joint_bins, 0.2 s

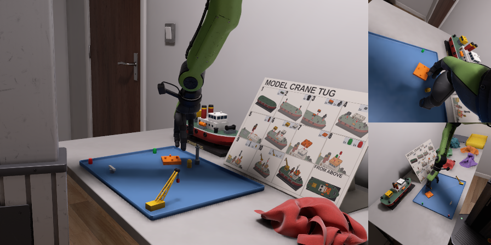R joints -61 69 103 -18 78, 203 -453 79, -16 2 -99, 97 -16 -16, 66, tips 15 6 124, 24 88 126, 7 88 126, -10 40 66. Torso joints 871. Base. Camera -890 -138 397, 94 -27 -22, -28 -96 2

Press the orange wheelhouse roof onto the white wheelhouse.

128 128 128 129 127 176 128 128 128 128 128 128 128 128 128 128 128 128 128 156 129 140
